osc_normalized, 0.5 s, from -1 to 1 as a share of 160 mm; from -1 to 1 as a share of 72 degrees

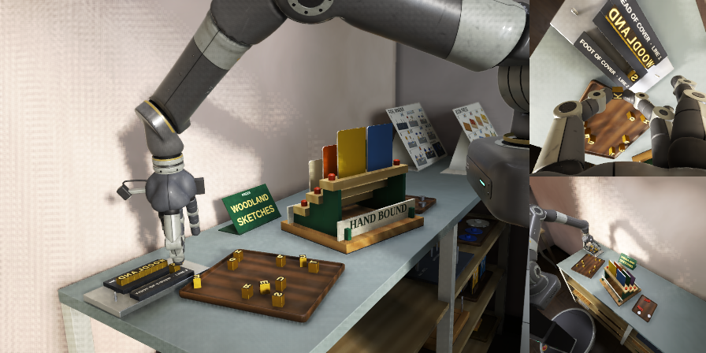R 712 -33 963, 4 -12 -99, 35 -93 12, 14, tips 0 -20 176, 30 97 176, 0 18 178, -30 97 175. Base. Camera 293 763 1297, 27 -94 -21, -96 -26 -5

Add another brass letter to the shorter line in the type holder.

[0.203, -0.071, -0.042, -0.021, -0.025, 0.564, 1.00, 0.000, 0.000, 0.000, 0.000, -0.007, -0.003, 0.000, 0.000, 0.000, 0.000, -0.009, 0.001, 0.000, 0.000, 0.000]
